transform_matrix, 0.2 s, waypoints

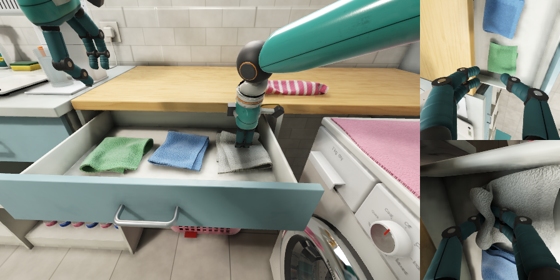R 629 -90 784, 35 -2 -94, -94 4 -35, 4, tips 0 -15 147, 12 6 147, -12 7 147. L 564 229 990, 36 -2 -93, -93 4 -36, 36, tips 0 27 146, 12 -26 146, -12 -26 146. Base. Head 0 33. Camera 197 0 1063, 84 0 -54, 0 -100 0
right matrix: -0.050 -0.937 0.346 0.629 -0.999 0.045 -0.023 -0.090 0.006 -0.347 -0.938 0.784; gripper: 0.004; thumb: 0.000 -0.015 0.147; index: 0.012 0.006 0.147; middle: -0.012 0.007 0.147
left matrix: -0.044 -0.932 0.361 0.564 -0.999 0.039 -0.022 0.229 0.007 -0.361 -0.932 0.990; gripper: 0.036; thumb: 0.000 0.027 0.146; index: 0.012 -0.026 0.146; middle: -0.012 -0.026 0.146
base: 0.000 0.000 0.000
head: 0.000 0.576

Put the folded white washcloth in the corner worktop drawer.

right matrix: -0.050 -0.914 0.402 0.630 -0.999 0.045 -0.023 -0.090 0.003 -0.403 -0.915 0.785; gripper: 0.000; thumb: 0.000 -0.010 0.143; index: 0.012 0.007 0.145; middle: -0.012 0.007 0.145
left matrix: -0.044 -0.932 0.361 0.564 -0.999 0.039 -0.022 0.229 0.007 -0.361 -0.932 0.989; gripper: 0.037; thumb: 0.000 0.028 0.146
